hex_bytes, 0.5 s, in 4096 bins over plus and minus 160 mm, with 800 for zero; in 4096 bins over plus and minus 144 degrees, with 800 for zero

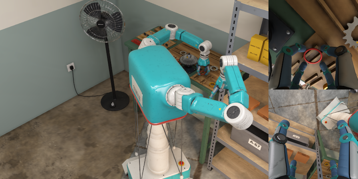R 396 1003 1113, 0 100 0, -31 0 95, 126, tips 0 -73 123, 72 0 123, 0 72 123, -72 0 123. L 413 1246 1655, 0 100 0, 76 0 65, 49, tips 0 31 123, 31 0 123, 0 -31 123, -31 0 123. Base. Camera 1263, -4 64 77, 100 7 0

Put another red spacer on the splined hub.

80080080080080080000080080080080080080080080080080080080080580080A7FC801801AE78007C87F87C18007EF8008447ED83E8007F1800800800
